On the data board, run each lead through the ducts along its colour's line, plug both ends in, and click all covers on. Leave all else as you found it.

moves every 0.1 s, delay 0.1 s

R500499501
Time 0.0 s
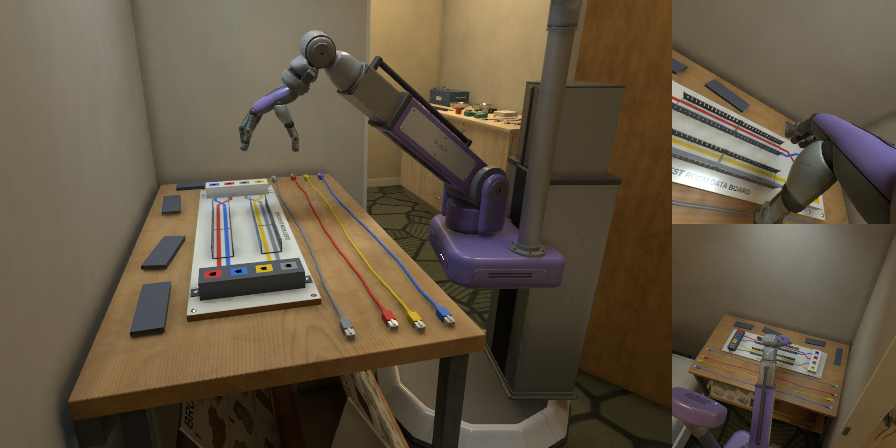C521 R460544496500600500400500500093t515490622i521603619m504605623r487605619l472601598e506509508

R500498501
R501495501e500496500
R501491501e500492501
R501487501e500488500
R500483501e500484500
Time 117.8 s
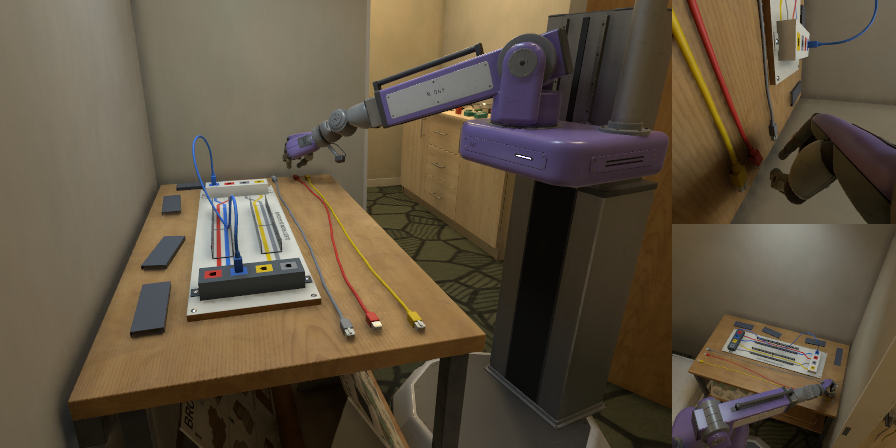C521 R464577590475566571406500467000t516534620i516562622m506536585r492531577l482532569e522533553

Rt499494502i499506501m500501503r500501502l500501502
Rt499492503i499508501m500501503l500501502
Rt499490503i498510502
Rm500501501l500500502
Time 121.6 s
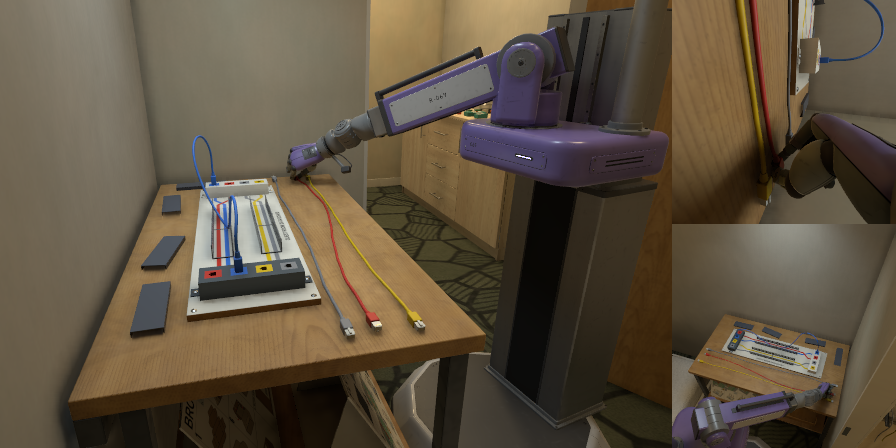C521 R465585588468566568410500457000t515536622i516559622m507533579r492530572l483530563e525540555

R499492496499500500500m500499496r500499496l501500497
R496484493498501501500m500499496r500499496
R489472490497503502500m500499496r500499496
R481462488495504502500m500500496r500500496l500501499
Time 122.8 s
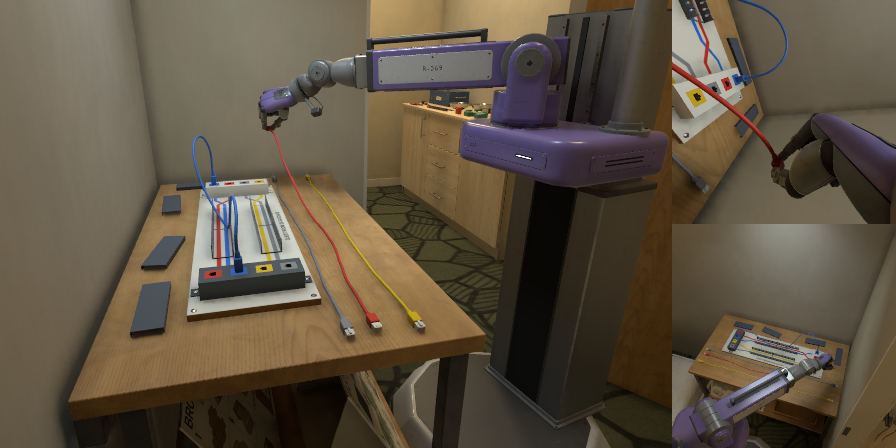C521 R448541571471575559405485473000t515536622i516559622m507532570r492529564l483531556e512507543

R488460470488506506500
R488468469486507508500
R488478471485507509500
R487489475484506509500
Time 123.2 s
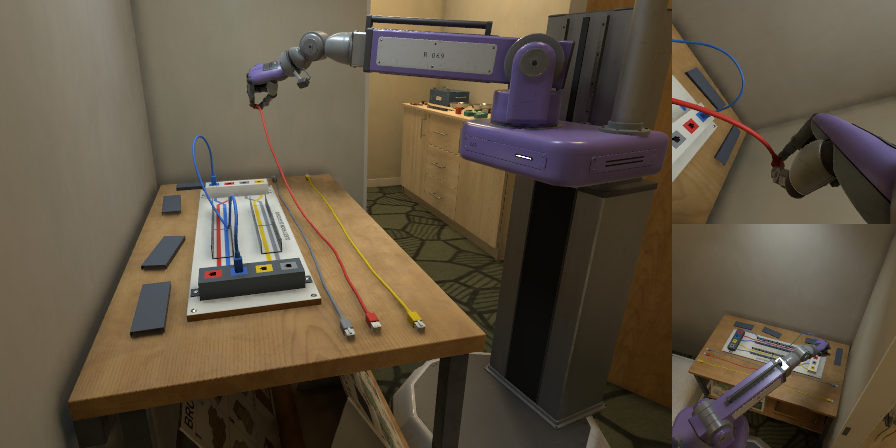C521 R443526558470582548405473486000t515536622i516559622m507532570r492529564l483531556e508493534

R479495479483506509500
R470499483484506509500t504522491i502484495
R465500485484506509500
R466500486484506509500
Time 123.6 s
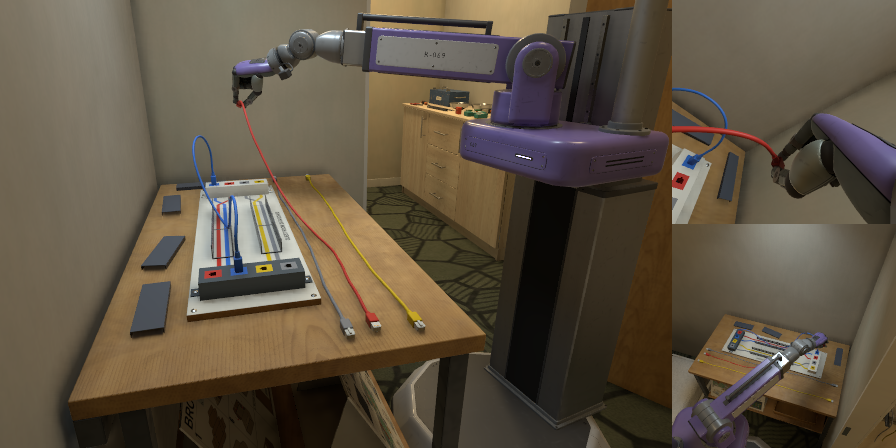C521 R432525549463587531409460503000t515536622i516559622m507532570r492529564l483531556e503493530

R469500487484507509500
R473503488484508508500
R480506491485508508500
R487508495485509507500
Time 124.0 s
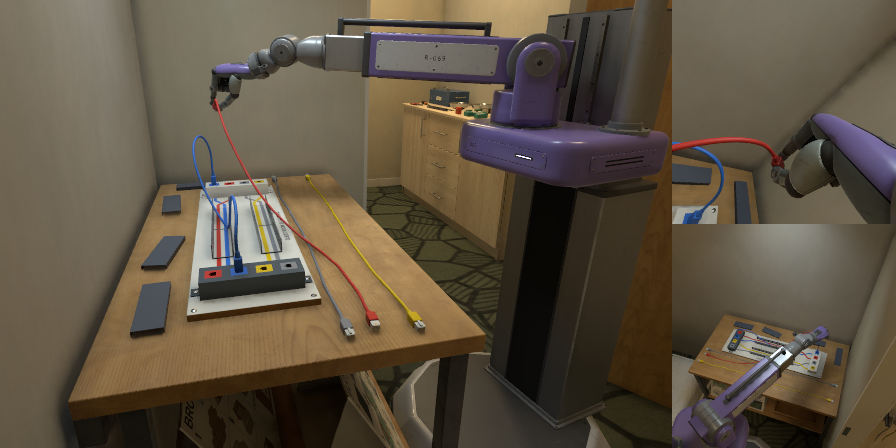C521 R419526543455588516415452522000t515536622i516559622m507532570r492529564l483531556e492495527

R496511498485510507500
R502515500485511506500
R506517502485512505500
R508518503485512504500
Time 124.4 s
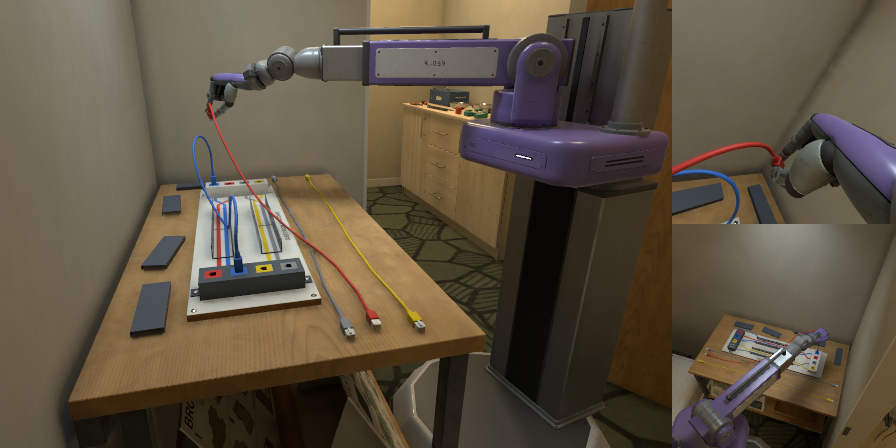C521 R418531542448586504424452545000t515536622i516559622m507532570r492529564l483531556e490501526

R510518504486512504500
R510518504486513504500
R510518504486513504500
R510519504485512504500
